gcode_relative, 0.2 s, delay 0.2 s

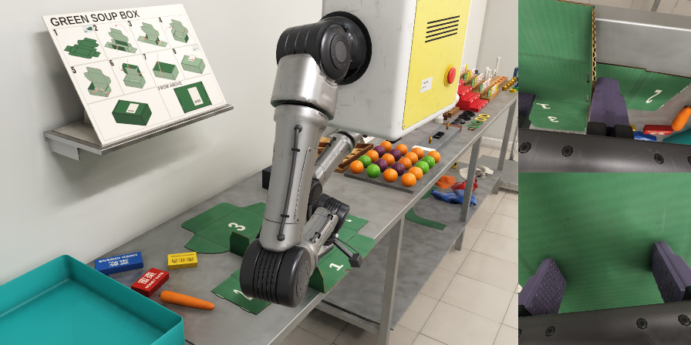R 254 -65 15, 0 0 -100, -100 -3 0, 94. L 131 93 80, 33 -1 -95, 1 100 0, 0. Base. Camera -441 942 763, 60 -70 -39, -76 -65 0

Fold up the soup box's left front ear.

T1 G91 G1 X0.0 Y0.0 Z0.0 A0.0 B0.0 C0.0 S94.0
T2 G91 G1 X1.5 Y-20.7 Z-19.5 A-3.1 B7.2 C-0.5 S0.2
